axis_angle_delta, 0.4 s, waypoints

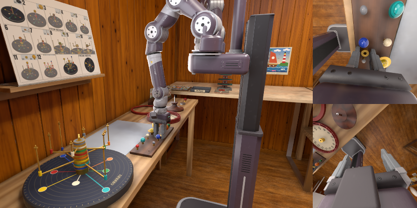R 177 -447 297, 0 0 -100, -47 -88 0, 94. L 267 157 26, 1 0 -100, 98 -17 1, 31. Base. Camera -37 1040 426, 33 -91 -24, -94 -34 0

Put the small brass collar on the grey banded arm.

right position: 0.0 0.0 0.0; rotation: 0.32 0.95 0.00 0.1
left position: 0.0 0.0 0.0; gripper: 0.0
base: 0.0 0.0 0.0
